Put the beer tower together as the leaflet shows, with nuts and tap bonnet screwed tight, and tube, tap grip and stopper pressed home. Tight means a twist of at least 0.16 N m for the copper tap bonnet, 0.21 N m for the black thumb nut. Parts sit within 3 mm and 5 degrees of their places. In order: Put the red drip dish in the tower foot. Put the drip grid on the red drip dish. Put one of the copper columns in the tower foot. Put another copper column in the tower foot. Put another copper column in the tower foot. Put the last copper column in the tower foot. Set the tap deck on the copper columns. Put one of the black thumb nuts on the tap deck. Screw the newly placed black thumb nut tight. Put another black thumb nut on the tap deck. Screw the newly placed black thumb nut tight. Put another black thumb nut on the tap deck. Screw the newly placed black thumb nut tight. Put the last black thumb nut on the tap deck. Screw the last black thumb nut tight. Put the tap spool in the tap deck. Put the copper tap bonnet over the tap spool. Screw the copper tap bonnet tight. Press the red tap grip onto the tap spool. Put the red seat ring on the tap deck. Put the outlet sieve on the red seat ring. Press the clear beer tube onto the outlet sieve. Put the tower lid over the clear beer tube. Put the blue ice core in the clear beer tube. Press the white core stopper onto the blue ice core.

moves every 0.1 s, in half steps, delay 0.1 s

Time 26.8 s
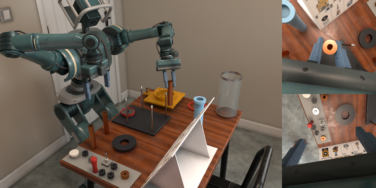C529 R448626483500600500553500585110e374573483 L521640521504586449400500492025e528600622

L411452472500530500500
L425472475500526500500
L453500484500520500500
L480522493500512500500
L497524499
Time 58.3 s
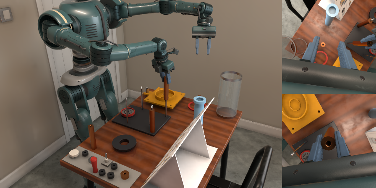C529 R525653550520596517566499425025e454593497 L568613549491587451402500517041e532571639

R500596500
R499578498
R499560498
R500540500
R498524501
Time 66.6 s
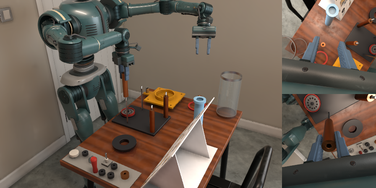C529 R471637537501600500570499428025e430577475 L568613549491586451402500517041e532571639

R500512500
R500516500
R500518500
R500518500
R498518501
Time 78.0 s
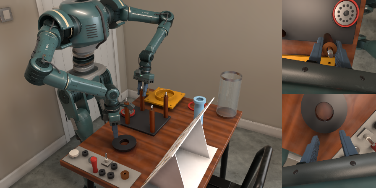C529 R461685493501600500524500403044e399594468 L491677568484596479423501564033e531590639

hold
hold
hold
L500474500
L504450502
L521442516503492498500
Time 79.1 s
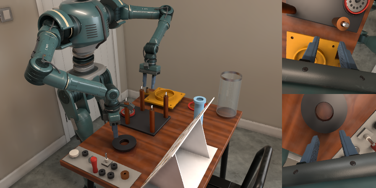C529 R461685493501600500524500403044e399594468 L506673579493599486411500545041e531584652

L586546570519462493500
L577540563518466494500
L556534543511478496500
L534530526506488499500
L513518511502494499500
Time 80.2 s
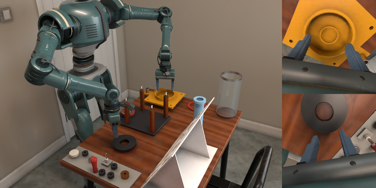C529 R461685493501600500524500403044e399594468 L527686595500600499401500517075e530588657

L499548498
L500542500500500500518e500518481
L498524501
L500508500
hold
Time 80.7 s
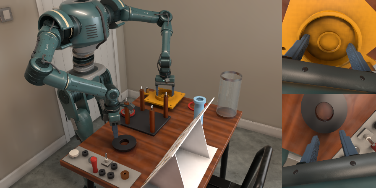C529 R461685493501600500524500403044e399594468 L526695595500600500401500517090e530592653

hold
hold
L499474498500500500510
L499446498
L502414499
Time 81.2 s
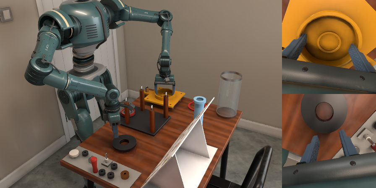C529 R461685493501600501524500403044e399594468 L526690595500600500401500517093e530590655

L500396500
L499384494
L494380485e499440522
L480390463e503446493
L468406438e509458457
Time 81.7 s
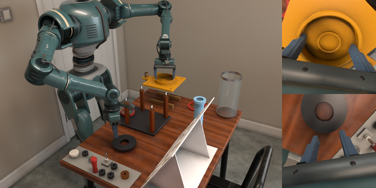C529 R461685493501600500524500403044e399594468 L525665593500600500401500517093e529579661

L453434414500502500500e514472426
L448456401e513484404
L442476395e507490386
L441488393
L441500393
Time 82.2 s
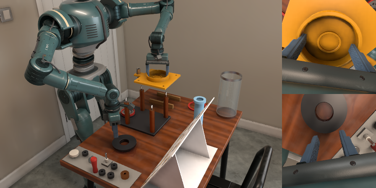C529 R461685493501600500524500403044e399594468 L511652567500600500402500518093e532572635

L443508397
L447512403
L455514417
L468518442
L483520468
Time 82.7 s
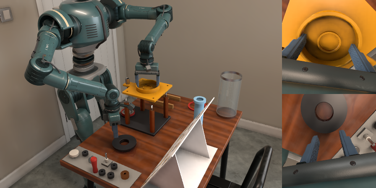C529 R461685493501600501524500403044e399594468 L498656544500600500402500518093e526577610

L496514489
L501504497
hold
hold
hold
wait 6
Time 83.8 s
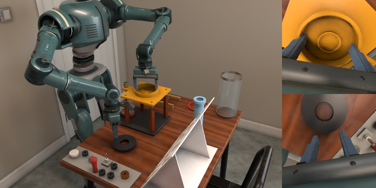C529 R461685493501600501524500403044e399594468 L497658542500600500402500518093e525579608

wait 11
L499504503
L499512503
L499522503
L500528500
L498530501
L500524500
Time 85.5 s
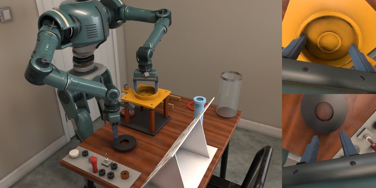C529 R461685493501600500524500403044e399594468 L497664543500600500402500518093e525583608

L500512500
hold
hold
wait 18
L500498500500500500482
hold
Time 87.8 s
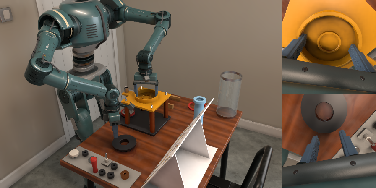C529 R461685493501600500524500403044e399594468 L497666543500600500402500518093e524584608

hold
hold
hold
hold
R497492483 L501476502
R491486461500502500500 L506452506
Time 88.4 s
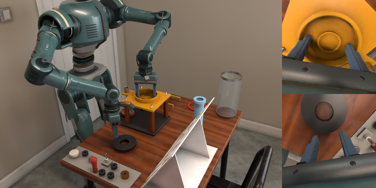C529 R461685493501600501524500403044e399594468 L497666543500600500402500518075e525583608

R481490430500514500500 L529452529500496500500e519464540
R473502404500526500500 L555466558500494500500e529466569
R471502389500532500500 L576484576500486500500
R469496381500536500500 L585496584500480500483
R470492378500536500500 L587504588500478500500
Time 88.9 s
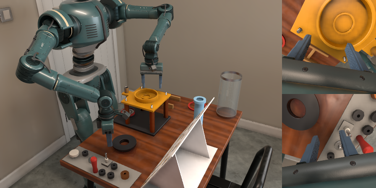C529 R456684470501600500505500400044e389591467 L510657555500600499401500510075e531576626

R470500387500536500500e495494499 L587510588500478500500
R477532418498532501500 L586516586500476500500
R485562448498528501500 L586522586500476500500
R494566478500520500500 L583530585502478499500
R499550494500514500500 L585534584502478499500e491508568
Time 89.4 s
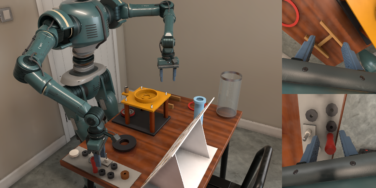C529 R450691448501600501476501403044e392594468 L533660578500600499401500489058e532578650

R503526501 L577532578500480500500e491506552
L568528567500480500500
L543530544500486500500
L523532523502490499500
L510520508
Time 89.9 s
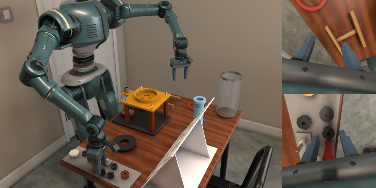C529 R450696448501600500472501404044e394596468 L549668594500600499403499474058e530579659

hold
hold
hold
hold
R500512500500492500500
R501524502500486500500
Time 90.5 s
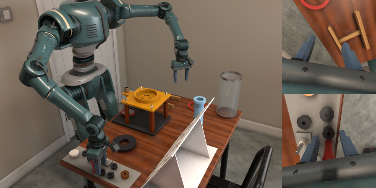C529 R450697448501600500474501403044e394596469 L550671595500600500404500472058e530581659

R501530502500488500500
R500528500
R500518500
hold
hold
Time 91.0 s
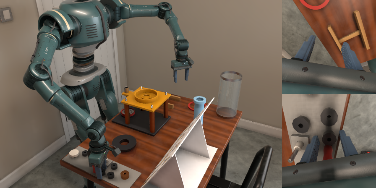C529 R450702448501600500479501402044e396600469 L550671595500600500404500472058e530581659

R500500500500500500472
hold
hold
hold
hold
hold
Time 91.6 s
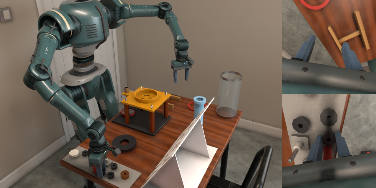C529 R450702448501600500479501402027e396600469 L550671595500600500404500472058e530581659

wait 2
R503476501
R509452504500498500500
R533440513499482498500
R560442527500462500500
R587452537500438500500
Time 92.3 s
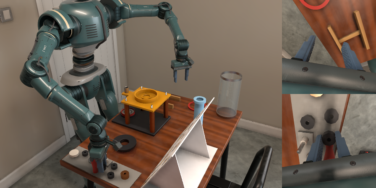C529 R453694449502600500484500401027e394596468 L550670595500600500404500472058e530581659

R601466545500420500500
R606472546500414500500e585498510
R609472547500412500500
R605472547500412500500
R603470553500412500500
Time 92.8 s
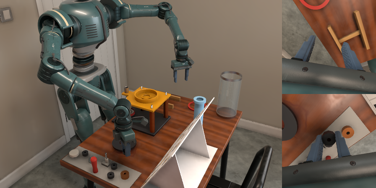C529 R481684462501600500558499418027e417595472 L550671595500600500404500472058e530581659

R602468558500412500500
R597468566500412500500
R589466575499412498500
R579464581499412498500
R568464590500412500500
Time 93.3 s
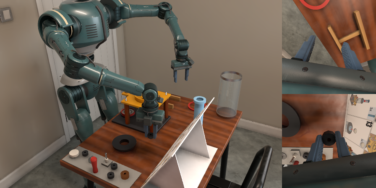C529 R506675479501600499599499485027e437593481 L550671595500600500404500472058e530581659

R560462597500412500500
R548462604500412500500
R537462606500412500500
R526464610500412500500
R520464612500414500500
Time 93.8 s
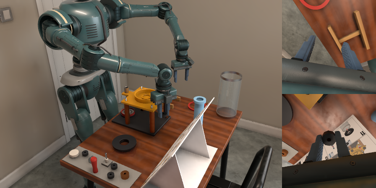C529 R519665506501600499579499562027e449589490 L550671595500600500404500472058e530581659

R516464614501414502500
R516464616501412502500
R514464613500412500500
R512468609502414499500
R512482598502424499500
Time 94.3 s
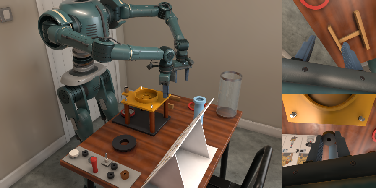C529 R523657533501600499518501598027e457586499 L550671595500600500404500472058e530581659

R510498580500436500500
R506520545500454500500
R501532518500470500500
R501524502500486500500
hold
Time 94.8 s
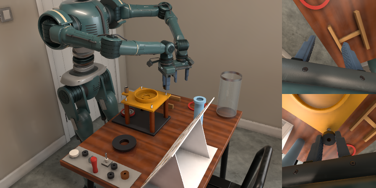C529 R524658550501600500466501594027e463588509 L550671595500600500404500472058e530581659

hold
hold
R499504498
R499510498
R499516498
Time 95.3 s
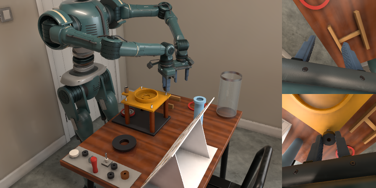C529 R524660549501600499465501594027e463588509 L550671595500600500404500472058e530581659

R500518500
R500520500
R500520500500508500500
R500512500500548500500
R500504500500594500500
